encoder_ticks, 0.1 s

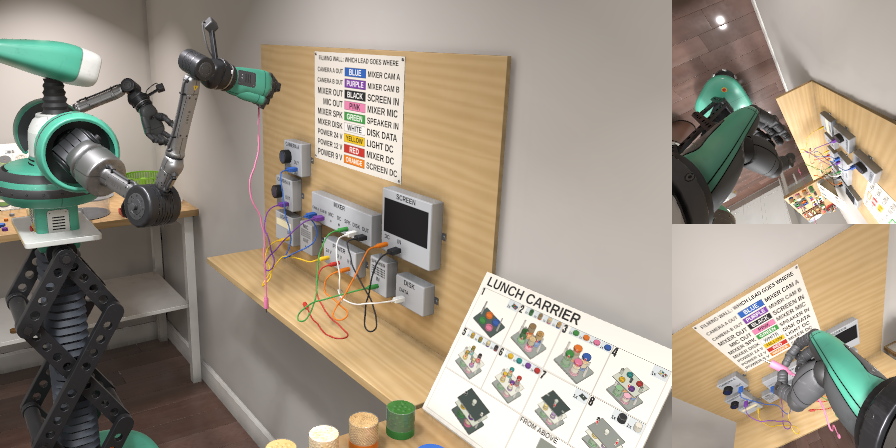R joints 39 61 40 97 81 -101 58, 378 -486 593, 49 74 -45, 84 -55 1, 0, tips 18 36 106, 19 56 108, 7 45 62, -10 43 56, -22 42 51. L joints -21 83 44 120 117 -75 134, 406 253 408, 35 -91 -21, -10 -25 96, 20, tips 15 -29 124, 21 -64 125, 4 -65 125, -12 -65 122, -28 -67 109. Torso joints 390. Base. Camera -301 -1935 737, 50 82 -28, 85 -52 1
2492,2747,2499,3148,2974,898,2702,0,18,36,106,19,56,108,7,45,62,-10,43,56,-22,42,51,1804,2997,2543,3413,3378,1195,3570,20,15,-29,124,21,-64,125,4,-65,125,-12,-65,122,-28,-67,109,390,0,0,2048

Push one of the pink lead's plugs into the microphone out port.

2492,2747,2498,3147,2974,898,2702,0,19,46,100,20,45,102,7,45,63,-10,43,56,-22,42,51,1804,2998,2543,3413,3379,1195,3571,20,15,-29,124,21,-64,125,4,-65,125,-12,-65,122,-28,-67,109,390,0,0,2048
